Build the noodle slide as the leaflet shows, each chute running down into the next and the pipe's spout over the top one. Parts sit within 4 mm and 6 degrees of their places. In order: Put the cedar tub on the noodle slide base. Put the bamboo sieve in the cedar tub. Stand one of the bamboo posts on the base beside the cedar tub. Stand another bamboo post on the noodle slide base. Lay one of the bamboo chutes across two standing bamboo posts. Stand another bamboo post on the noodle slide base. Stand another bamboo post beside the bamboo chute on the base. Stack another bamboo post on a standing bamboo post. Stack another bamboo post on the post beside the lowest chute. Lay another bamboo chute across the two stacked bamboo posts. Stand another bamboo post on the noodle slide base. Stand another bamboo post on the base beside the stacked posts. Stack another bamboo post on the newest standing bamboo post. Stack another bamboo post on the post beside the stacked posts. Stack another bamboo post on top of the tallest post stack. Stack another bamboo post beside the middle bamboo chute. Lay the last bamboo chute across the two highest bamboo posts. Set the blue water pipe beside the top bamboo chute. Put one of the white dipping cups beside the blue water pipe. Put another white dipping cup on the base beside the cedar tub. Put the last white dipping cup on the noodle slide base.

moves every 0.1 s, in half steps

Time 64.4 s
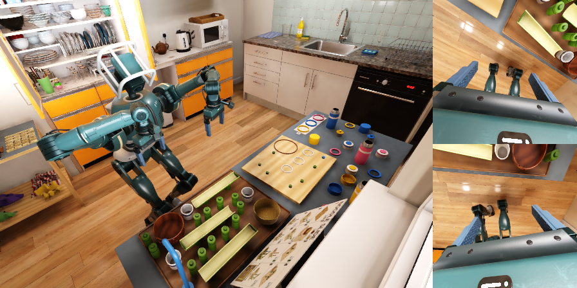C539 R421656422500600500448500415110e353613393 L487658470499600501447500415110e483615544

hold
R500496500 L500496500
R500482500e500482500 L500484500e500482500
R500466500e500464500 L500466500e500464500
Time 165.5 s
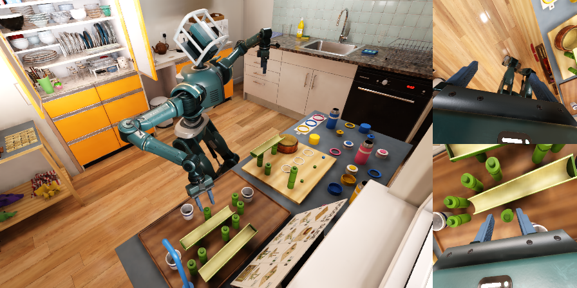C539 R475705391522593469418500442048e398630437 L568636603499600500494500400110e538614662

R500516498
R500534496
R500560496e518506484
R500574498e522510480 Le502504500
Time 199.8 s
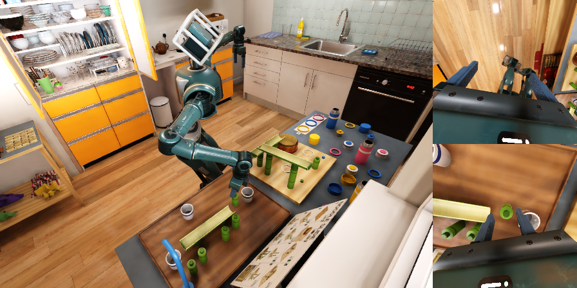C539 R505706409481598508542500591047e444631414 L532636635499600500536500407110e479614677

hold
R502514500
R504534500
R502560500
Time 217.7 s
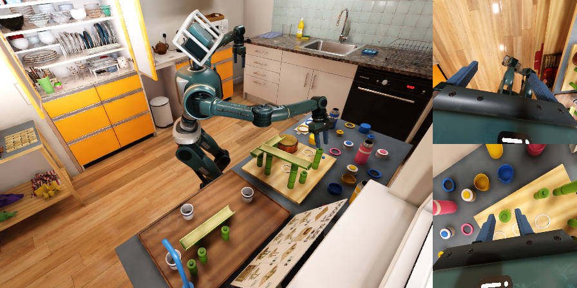C539 R619682458517593466411500454042e540629450 L532636635499600500536500407110e480615677

R444446459500508502505
R427466445500512502500
R415478435500512500500
R409482431500514500500
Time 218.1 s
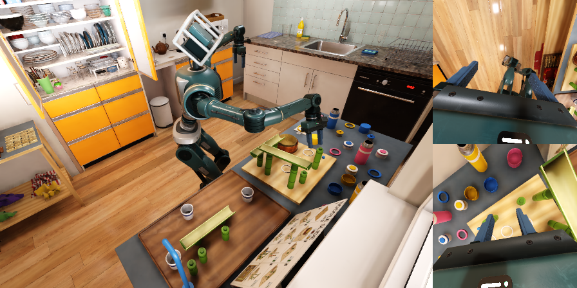C539 R604675446515593465408500461047e529625435 L532636635499600500536500407110e480615677

R407484431500514500500
R407486433500514502500
R407490431500514502500
R407494431500514502500
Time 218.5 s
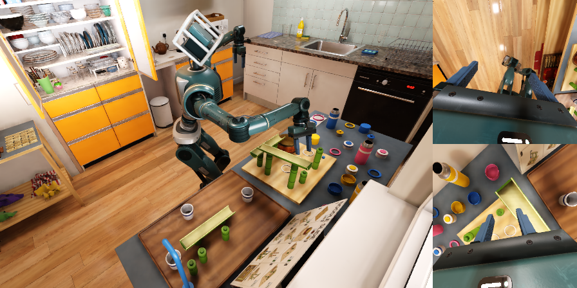C539 R584672432511593464404500471047e512625421 L532636635499600500536500407110e480615677

R407498431500514500500
R409500433500514500500
R409506433500514502500
R409516433500514502500
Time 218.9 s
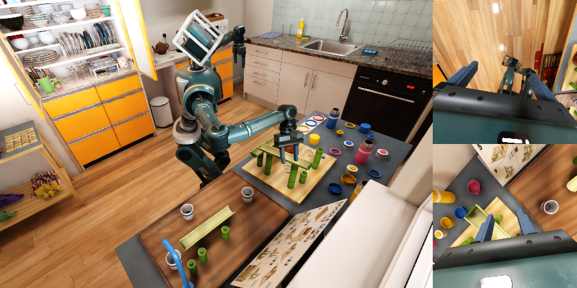C539 R565672418508593463402500480047e493627412 L532636635499600500536500407110e480615677

R411526435500514500500
R413532435500514500500
R413536435500514502500
R413536437500512502500
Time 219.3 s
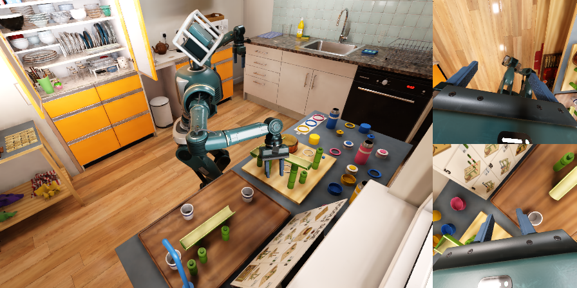C539 R546679404504593463400500490047e473629409 L532636635499600500536500407110e480615677

R413534437500512500500e410510505 Le500498500
R411534437500514500500e412512511
R413534437500514500500
R413536435500514500500
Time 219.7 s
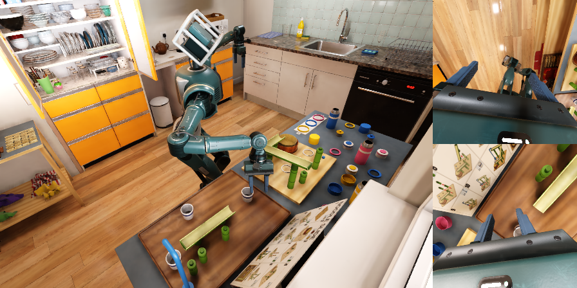C539 R528686390500593463400500499047e454631411 L532636635499600500536500407110e479615677

R413534435500512500500
R413534435500512500500e434502523
R413534437500514500500e444510523
R413534437500514500500
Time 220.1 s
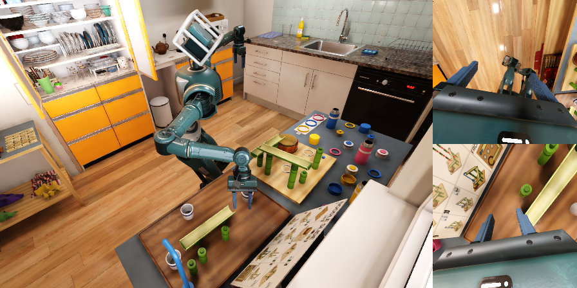C539 R509693377497593463400500509047e440632416 L532636635499600500536500407110e480615677

R417534439500512500500
R421536441500512500500e464504520
R439538455500510500500
R460546472
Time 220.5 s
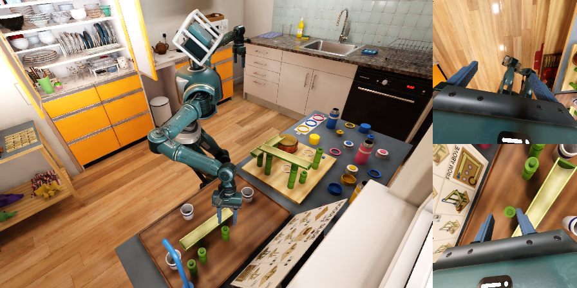C539 R495701366494593463401500516047e433633419 L532635635499600500536500407110e480615677

R482538486
R494520496
R498504500500502500500
hold
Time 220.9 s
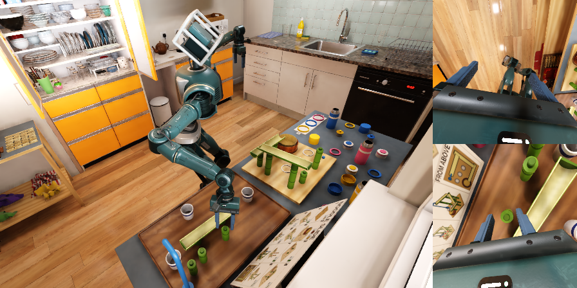C539 R493705365494593463401500517047e433633419 L532636635499600500536500407110e479615677

hold
R502514500
R502534502e508510496
R502560502e512514494
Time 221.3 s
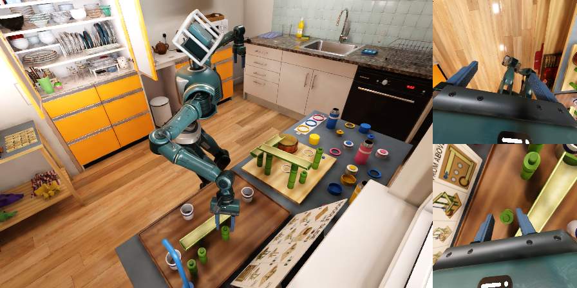C539 R493710365494593463401500517047e434633419 L532636635499600500536500407110e479615677

R500574500e520514490
R500556500e516508492
R502526500e508502496
Re504502498
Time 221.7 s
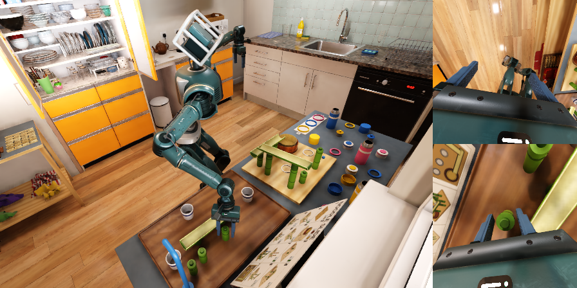C539 R493719365494593463401500517047e437635417 L532636635499600500536500407110e480615677

hold
hold
R498500500500500500476
hold
hold
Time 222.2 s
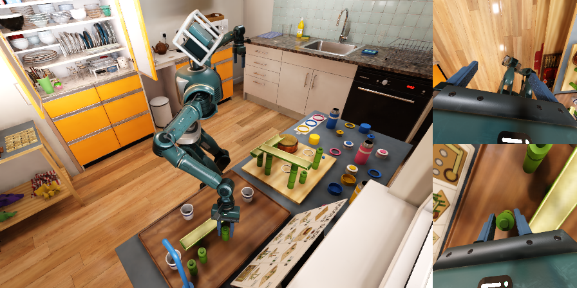C539 R493719365494593463401500517034e437635417 L532636635499600500536500407110e480615677

hold
hold
hold
hold
R500500500500500500504
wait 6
R500502502
hold
hold
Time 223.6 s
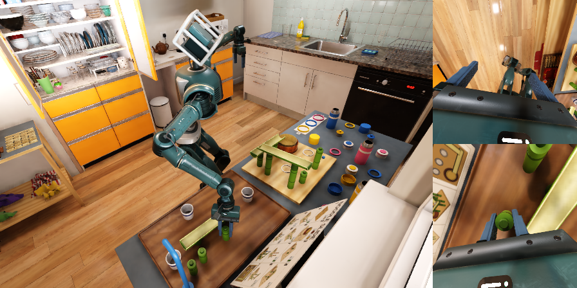C539 R493719365494593463401500517031e437635417 L532636635499600500536500407110e480615677

hold
R500478500
R502454502
R514436510e488492506
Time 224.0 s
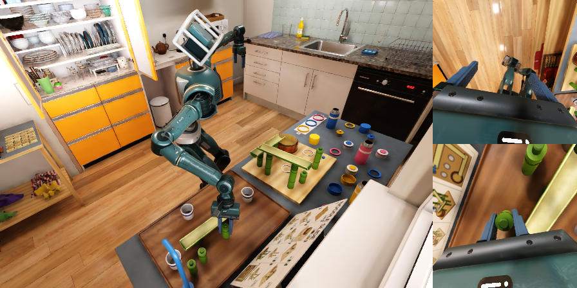C539 R493713366494593463401500517031e435634418 L532636635499600500536500407110e480615677

R532432522e500496500
R556436537e514496492
R573446549e534494482
R581452555e544496479
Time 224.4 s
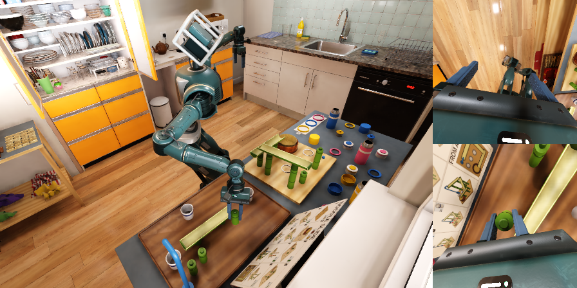C539 R506701374494593463401500517031e438633417 L532636635499600500536500407110e480615677

R583452557e554496477
R583452557e560496477
R583452557e568494477
R583452557e572498481
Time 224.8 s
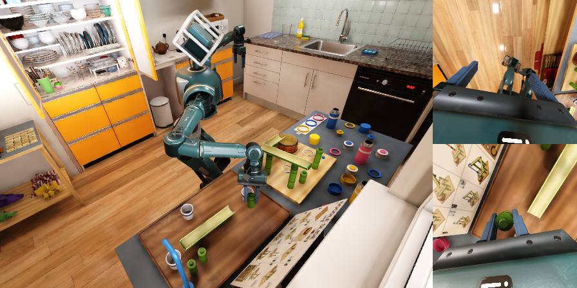C539 R523691386494593463402500517031e450632412 L532636635499600500536500407110e480615677

R583452557
R583450555
R581452557
R583452555
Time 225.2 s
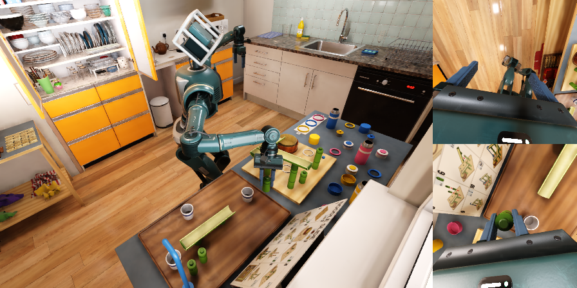C539 R541680398494593463402500518031e467630409 L532636635499600500536500407110e479615677

R583452557
R583452555498500498500
R585452557498498494500
R585450557500498492500
